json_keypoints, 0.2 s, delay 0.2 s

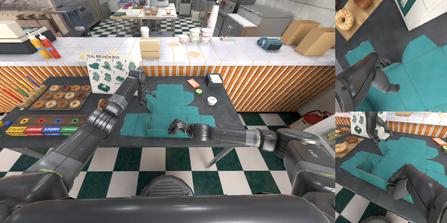R 388 -22 62, -8 57 -81, 100 8 -5, 0, tips 17 36 122, 20 48 124, 3 47 123, -12 46 121, -27 49 109. L 622 104 98, 13 -63 -76, 1 -77 64, 70, tips 15 -4 124, 21 -90 125, 4 -90 125, -12 -90 122, -28 -90 109. Base. Head -1 51. Camera 68 -2 655, 62 -1 -78, -2 -100 0
{"right": {"points": [398.2, -90.7, 159.5, 378.4, -22.5, 62.2, 398.3, -20.9, 61.3], "thumb": [17.5, 35.8, 122.5], "index": [20.2, 47.8, 123.7], "middle": [3.3, 47.0, 123.1], "ring": [-11.8, 45.6, 120.8], "little": [-27.1, 49.3, 109.4]}, "left": {"points": [607.2, 180.2, 189.2, 622.7, 69.3, 126.7, 622.1, 138.7, 68.8], "thumb": [14.8, -4.3, 124.3], "index": [21.3, -89.5, 125.2], "middle": [4.0, -89.7, 125.0], "ring": [-12.4, -90.2, 121.6], "little": [-27.5, -89.8, 109.0]}, "base": [0.0, 0.0, 0.000], "head": [-0.021, 0.893]}

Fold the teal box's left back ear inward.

{"right": {"points": [396.6, -90.2, 151.4, 376.1, -23.0, 53.6, 396.0, -21.6, 52.5], "thumb": [20.3, 69.6, 104.6], "index": [19.3, 30.5, 114.1], "middle": [4.6, 40.7, 119.6], "ring": [-11.6, 43.2, 119.2]}, "left": {"points": [595.3, 85.4, 170.0, 622.9, -10.4, 89.4, 622.4, 68.6, 45.8], "thumb": [15.0, -4.7, 124.3], "index": [20.9, -89.3, 125.0], "middle": [4.1, -89.5, 124.8], "ring": [-12.4, -89.6, 121.6], "little": [-27.2, -91.3, 108.7]}, "base": [-0.1, 0.1, 0.000], "head": [-0.019, 0.893]}
